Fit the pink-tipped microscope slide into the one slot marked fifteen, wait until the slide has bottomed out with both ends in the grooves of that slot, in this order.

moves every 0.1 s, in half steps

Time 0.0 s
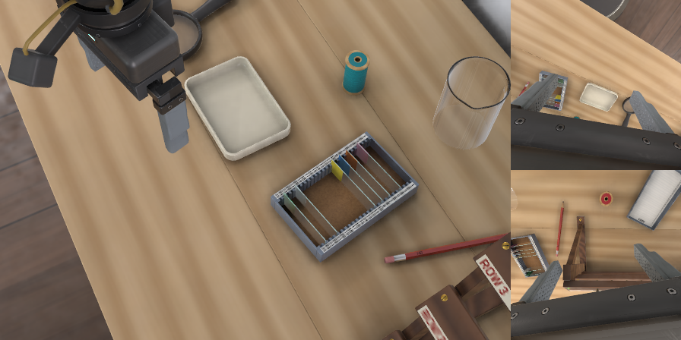C561 R574652309500600500563500423110e560577251 L476646349500600500436500577110e442571400

R495498507 L495502507500500500460
R498498502500500500500 L509500504500492500460e501494496
L529500500500480500460e501484487
L547500502500470500460e508474478
L561502507500466500460e514468468
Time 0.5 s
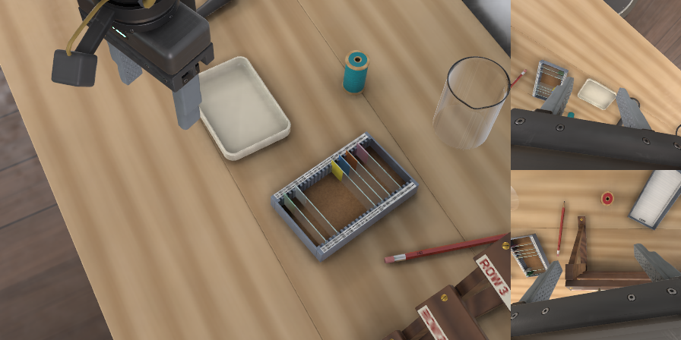C561 R574652310500600500563500423110e560577251 L483646350499600500424499565059e443568397

L566504513500464498460e518470461
L570506512500464498460e521472457
L572508509500464498471e525476454
L572510509500462500500e532486456
L570512510502462498500e538504465
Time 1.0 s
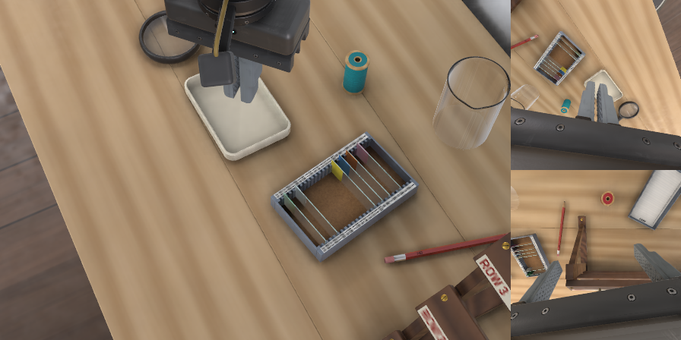C561 R574652310500600500563500423110e560577251 L502648353499600500407499536006e450562385

L570516510502464498500e543520470
L568522510500464498500e545528472
L567526508500464498500
R500500498 L565530509500462500500
L563532507500462500500
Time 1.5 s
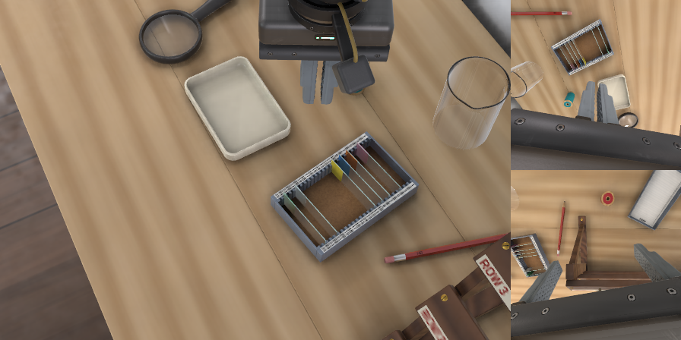C561 R574652310500600500563500423110e560577251 L521655355499600499400499501006e462569377

L559538508502464498500
L557544508502464498500
L551550508500462498500
L546554505500462500500
L538560504500464500500
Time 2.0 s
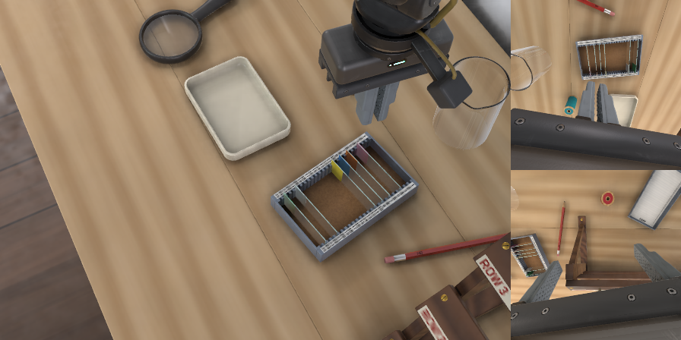C561 R574652310500600500563500423110e560577251 L535668357499600499406499467006e474582368

L529564502500464498500
L521562502500464498500
L513554501502468498500
L506540501502478500500
L502526500500488500500
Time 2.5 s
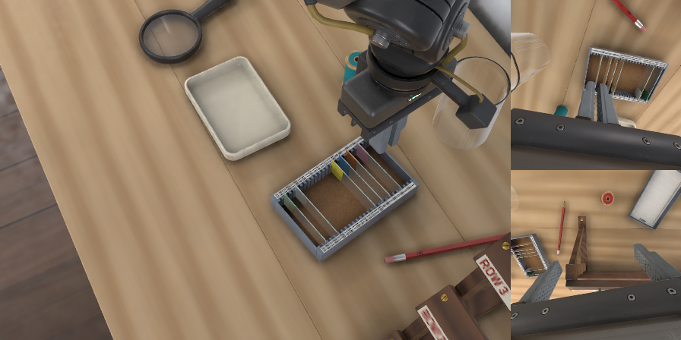C561 R574652310500600500563500423110e560577251 L539682357500600500418500443006e479596365

L500514498
hold
hold
hold
L498514498500498500500
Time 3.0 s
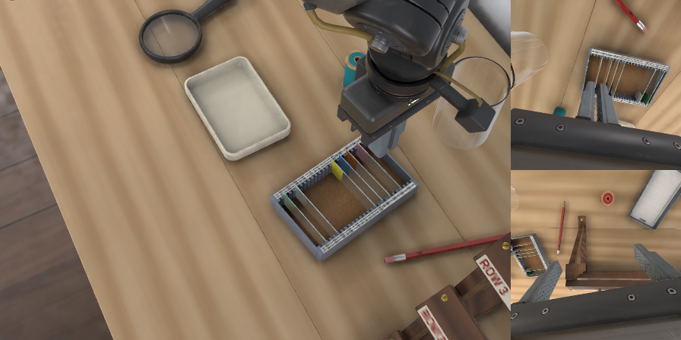C561 R574652310500600500563500423110e560577251 L539683357500600500419500442006e479597365

L498528498
L498534498
L498532498
L500530498
L500528500
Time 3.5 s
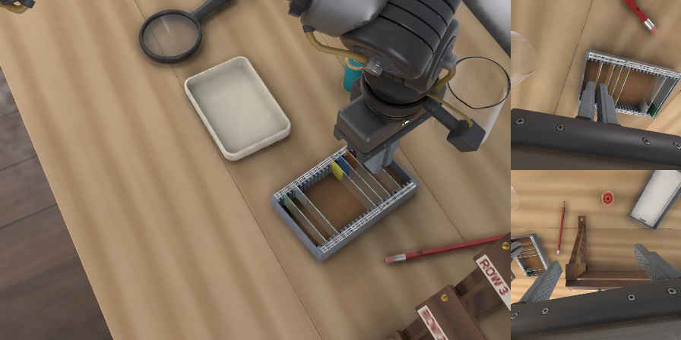C561 R574652310500600500563500423110e560577251 L539692357500600499419500441006e480602366

L500522500
L500516500
L500508500
hold
hold
L500500500500500500494
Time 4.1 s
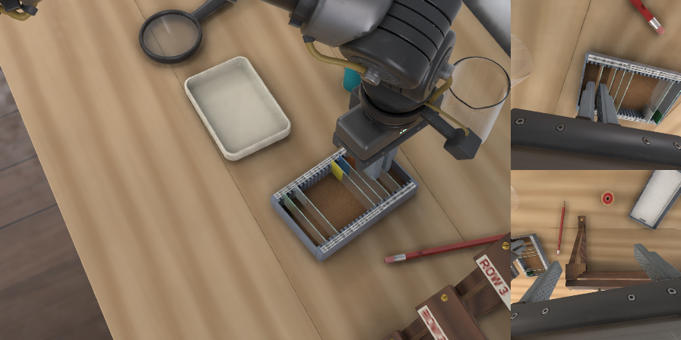C561 R574652310500600500563500423110e560577251 L539695357500600499419500441006e480605365

hold
hold
hold
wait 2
L498494500
L498488502
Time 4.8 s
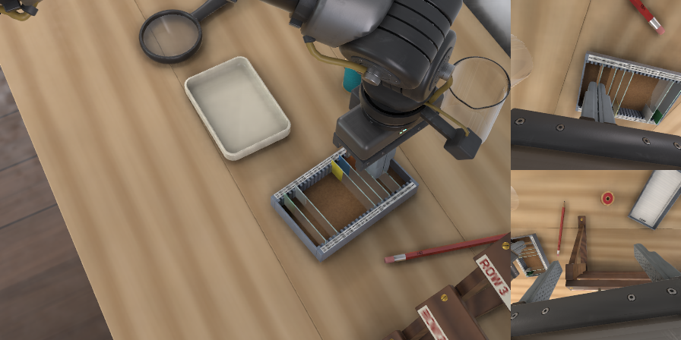C561 R574652310500600500563500423110e560577251 L539695357500600499419500441000e480605365

L498482502
L498478500
L498476500
L498476498
L491476494
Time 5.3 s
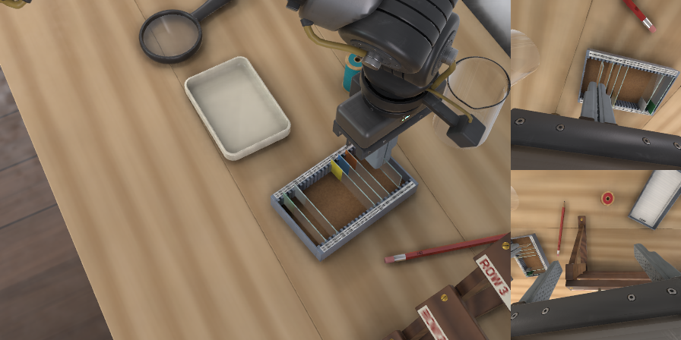C561 R574652310500600500563500423110e560577251 L538689357500600499419500441001e479601366

L481480486502498502500
L466486476505498503500
L456492468505500505500
L456498468505500505500
L464502475505500503500
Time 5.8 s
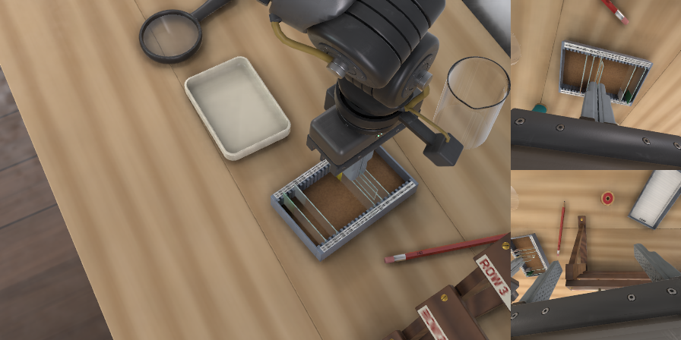C561 R574652310500600500563500423110e560577251 L529686351497600504419500441000e477596370

L478504484e498490500
L488506492500500502500e502488491
L495506497
L500506498
hold
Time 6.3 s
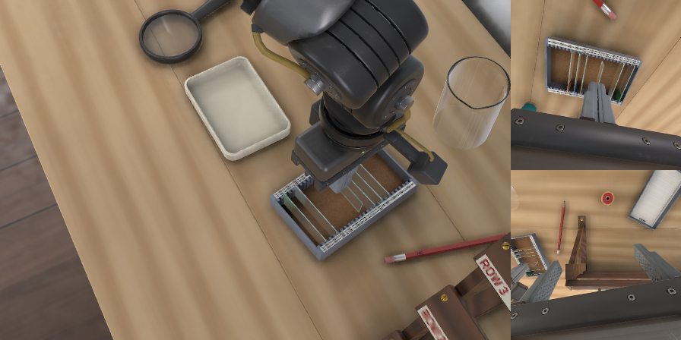C561 R574652310500600500563500423110e560577251 L526687348496600505419500441000e477595369

hold
hold
L498506500
L498512500
L500514500
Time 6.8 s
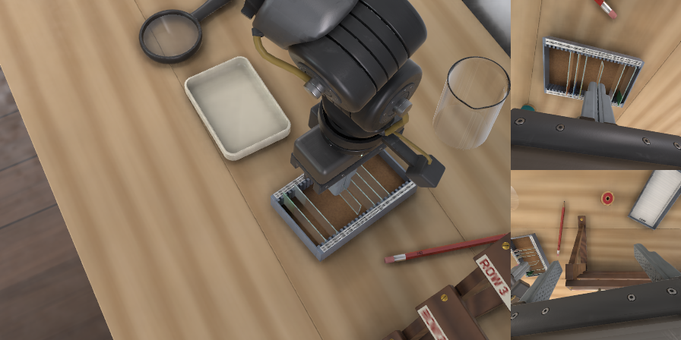C561 R574652310500600500563500423110e560577251 L526689348496600505419500441000e477596369

L500510500
L500508498
L502506498
L502504498
L500504498
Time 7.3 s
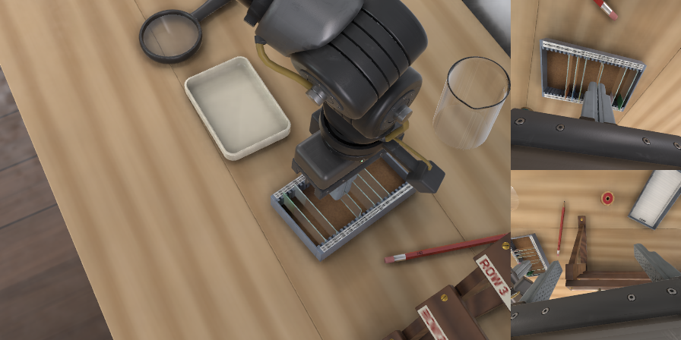C561 R574652310500600500563500423110e560577251 L526691348496600505419500441000e478597369

L500504498498500498500
L500506500495500497500
L498508502493500495500
L498512502493500495500
L498512502495500495500
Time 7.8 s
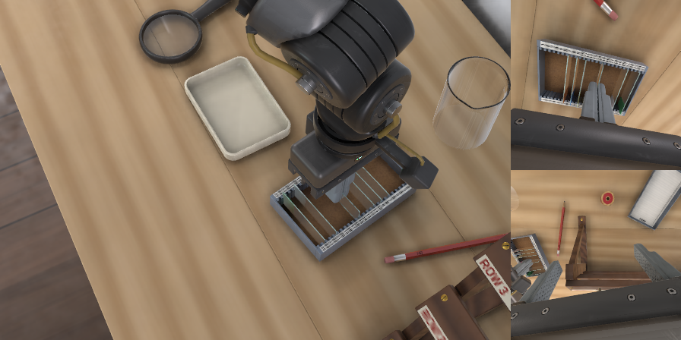C561 R574652310500600500563500423110e560577251 L526693348499600500419499441000e476599373

L500512500
L500510500
L500506500
L498502500
hold
hold
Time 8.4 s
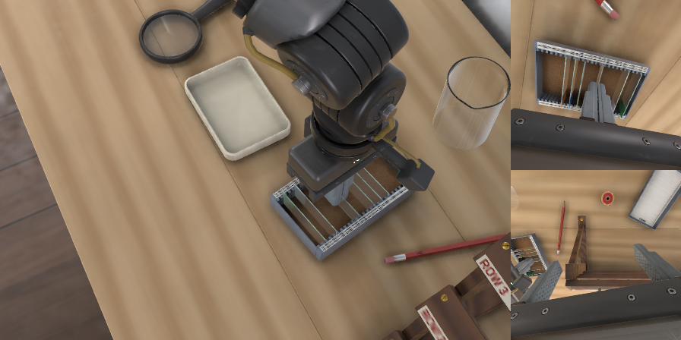C561 R574652310500600500563500423110e560577251 L526695348500600500419500441000e476600374

L500502500500500500514
L500502500500500500512
hold
hold
hold
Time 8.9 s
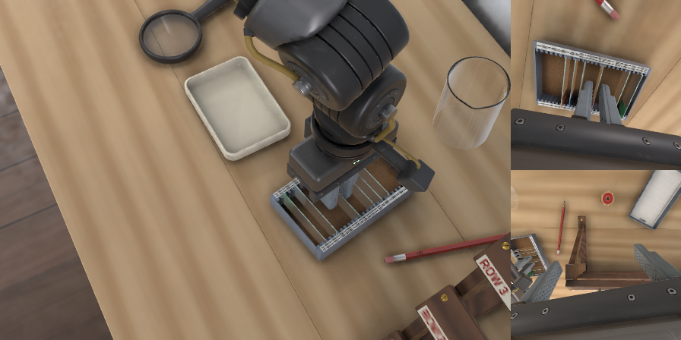C561 R574652310500600500563500423110e560577251 L526695348500600500419500441012e476601374

L500492500
L500482500
L498468500
L498458500
L500446500
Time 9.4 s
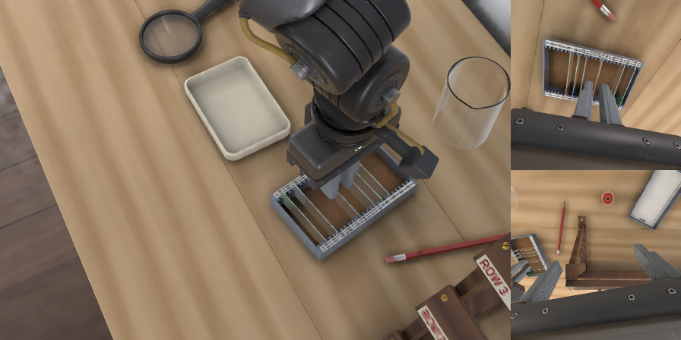C561 R574652310500600500563500423110e560577251 L526688348500600500419500441012e475596375

L500440500500500500528
L498440500
L500446500
L500458500
L500472500
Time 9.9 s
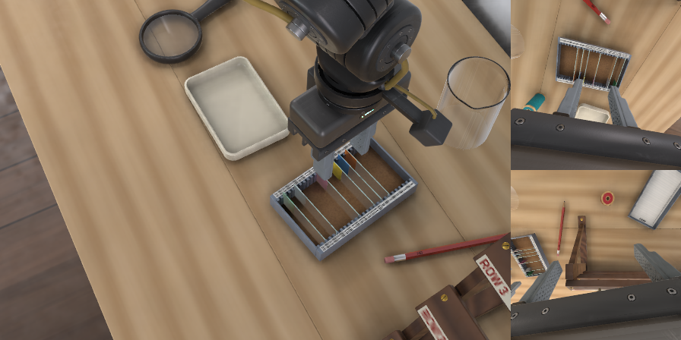C561 R574652310500600500563500423110e560577251 L526674348501600500419500441040e472586374

L500486500
hold
hold
hold
hold
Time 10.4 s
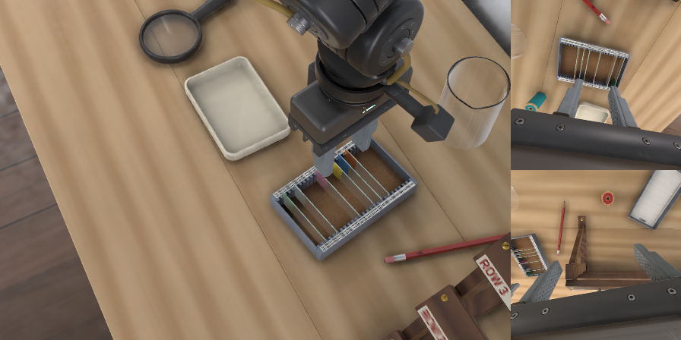C561 R574652310500600500563500423110e560577251 L526673348500600500419500441040e472585374

hold
hold
hold
hold
hold
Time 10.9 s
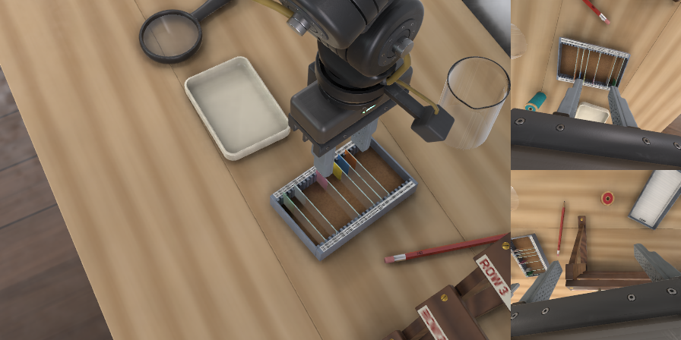C561 R574652310500600500563500423110e560577251 L526673348500600500419500441040e472585374

hold
hold
hold
hold
hold
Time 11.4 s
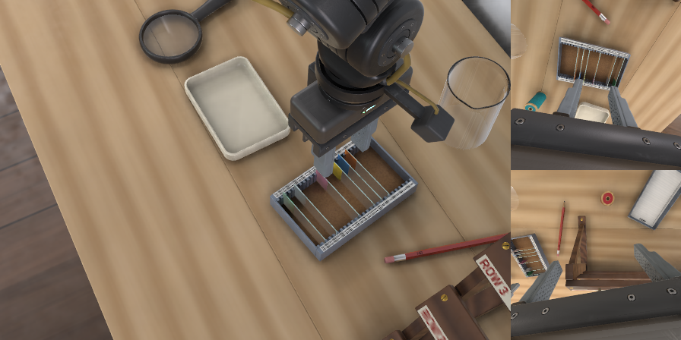C561 R574652310500600500563500423110e560577251 L526673348500600500419500441040e472585374

done
